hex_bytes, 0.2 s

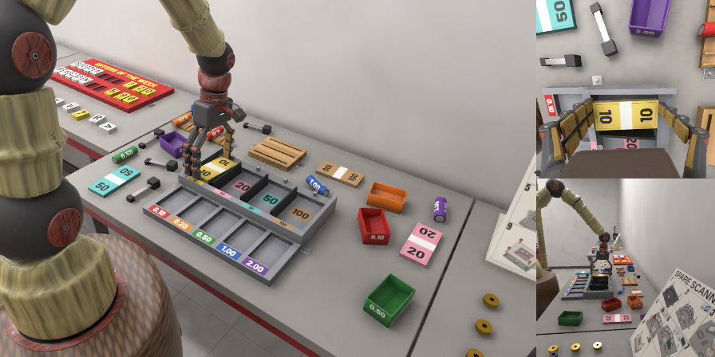R -124 594 843, -7 99 -11, 56 13 82, 119. Base. Camera 630, 2 60 80, 100 -4 0

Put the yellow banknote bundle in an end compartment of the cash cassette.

800800800800800800032800800800
